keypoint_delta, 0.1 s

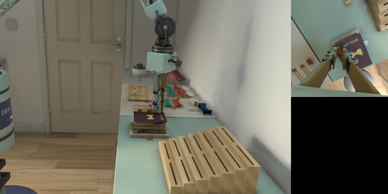R 79 366 1040, 0 100 0, -51 0 -86, 16. Base. Camera 466, 2 30 95, 100 -6 0

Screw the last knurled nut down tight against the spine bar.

R500500499497500482502500519 B500500500
